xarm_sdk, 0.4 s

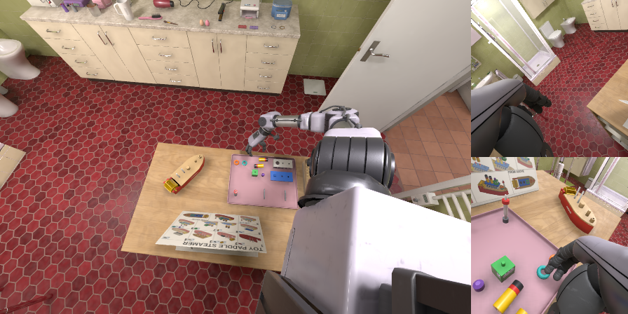R 217 -508 104, -26 13 -96, 81 56 -15, 60, tips 15 10 124, 24 84 126, 5 84 126, -11 40 66, -27 38 59. L 242 294 698, 0 0 -100, -100 0 0, 96, tips 15 12 123, 26 -105 124, 5 -106 125, -16 -106 122, -40 -102 103. Base. Head -69 65. Camera 181 -56 980, 15 -39 -91, -94 -35 0
right.set_servo_cartesian([217.4, -507.9, 104.3, -171.2, -14.6, 122.5])
right.set_gripper_position(530)
right.move_thumb(15.1, 9.5, 124.5)
right.move_index(23.9, 84.4, 125.5)
right.move_middle(5.0, 84.3, 125.7)
right.move_ring(-11.3, 39.7, 65.9)
right.move_little(-27.1, 37.9, 59.1)
left.set_servo_cartesian([241.8, 293.7, 697.9, -180.0, 0.0, -90.0])
left.set_gripper_position(850)
left.move_thumb(15.0, 12.0, 123.1)
left.move_index(25.9, -105.4, 124.4)
left.move_middle(5.0, -106.2, 125.3)
left.move_ring(-16.1, -106.4, 121.7)
left.move_little(-39.7, -102.0, 103.2)
base.move(0.0, 0.0, 0.0)
head.move(-69.2, 65.3)

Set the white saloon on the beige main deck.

right.set_servo_cartesian([160.0, -514.6, 90.6, -172.8, -18.6, 147.7])
right.set_gripper_position(533)
right.move_thumb(15.2, 9.3, 124.4)
right.move_index(24.0, 84.6, 125.5)
right.move_middle(5.0, 84.5, 125.7)
right.move_ring(-11.4, 39.7, 66.0)
right.move_little(-27.3, 37.8, 58.5)
left.set_servo_cartesian([241.5, 293.6, 697.7, -180.0, 0.0, -90.0])
